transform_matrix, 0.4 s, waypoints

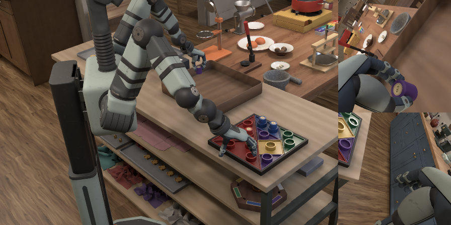R 433 -357 205, 0 0 -100, 100 0 0, 81, tips 13 -10 103, 18 89 104, 3 90 105, -11 90 102. L 447 426 121, 0 0 -100, -89 -46 0, 23, tips 12 -19 105, 21 -54 106, 5 -56 105, -9 -36 46. Base. Camera 169 -1402 1039, 5 85 -53, 99 -12 -9
right matrix: 0.000 1.000 -0.002 0.433 1.000 0.000 0.000 -0.357 0.000 -0.002 -1.000 0.205; gripper: 0.081; thumb: 0.013 -0.010 0.103; index: 0.018 0.089 0.104; middle: 0.003 0.090 0.105; ring: -0.011 0.090 0.102
left matrix: 0.464 -0.886 -0.004 0.447 -0.886 -0.464 0.000 0.426 -0.002 0.004 -1.000 0.121; gripper: 0.023; thumb: 0.012 -0.019 0.105; index: 0.021 -0.054 0.106; middle: 0.005 -0.056 0.105; ring: -0.009 -0.036 0.046
base: 0.000 0.000 0.000

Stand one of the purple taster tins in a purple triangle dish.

right matrix: 0.000 1.000 -0.001 0.433 1.000 0.000 0.001 -0.357 0.001 -0.001 -1.000 0.205
left matrix: 0.289 -0.957 0.003 0.487 -0.957 -0.289 -0.003 0.335 0.004 -0.002 -1.000 0.118; gripper: 0.009; thumb: 0.015 -0.035 0.101; index: 0.019 -0.045 0.103; middle: 0.005 -0.049 0.103
base: 0.000 0.000 -0.001
